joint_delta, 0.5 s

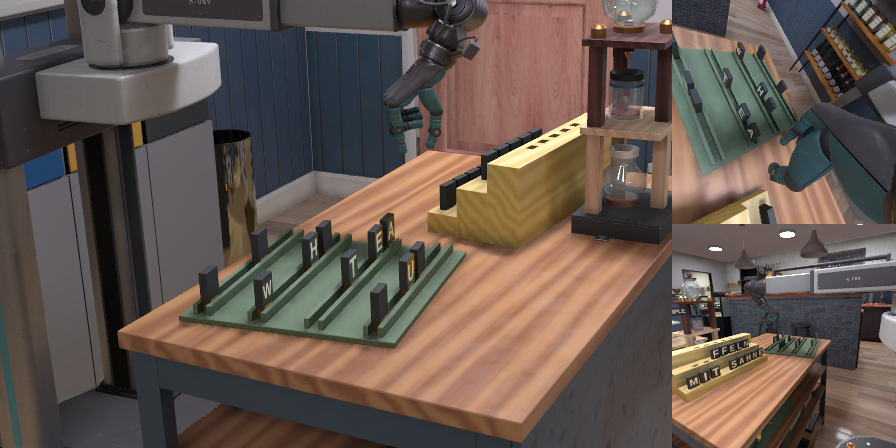R joints 2 89 196 -20 -112 141, 664 -93 178, 12 4 -99, -83 -55 -12, 14, tips 15 24 122, 15 70 123, 6 36 87, -8 31 78, -18 33 70. Torso joints 700. Camera 1322 -1745 664, -42 85 -33, 90 42 -5

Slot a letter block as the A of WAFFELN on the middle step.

R589452515610493722495t500503499i500498500m500500500r499500500l500500500
